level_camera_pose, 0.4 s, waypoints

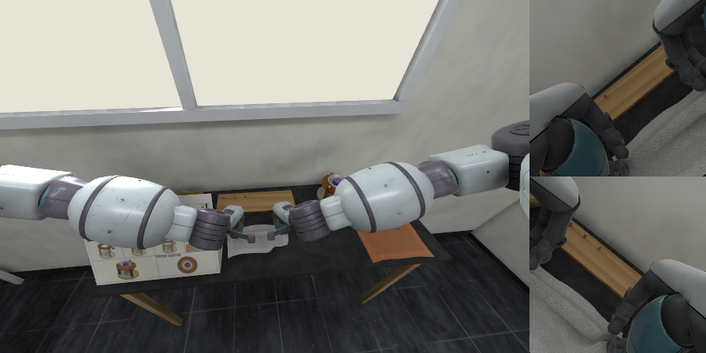R 61 595 364, -1 100 1, -24 -1 97, 3, tips 22 51 151, 30 74 154, 6 74 153. L -103 594 348, -1 100 2, -7 2 -100, 0, tips 23 -51 151, 30 -71 154, 6 -69 153. Base. Head -5 42. Camera 693, 0 67 74, 100 0 0
R515649341499600501476499597003t500500500i500500500m500500500 L474649337499600502493502400000t500500500i500500500m500500500 B500500500 E500500

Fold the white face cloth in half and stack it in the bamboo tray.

R516637342499600500476499597000t501517493i500486495m500496498 L475637338499600501493501400000t502483493i499514495m500504498
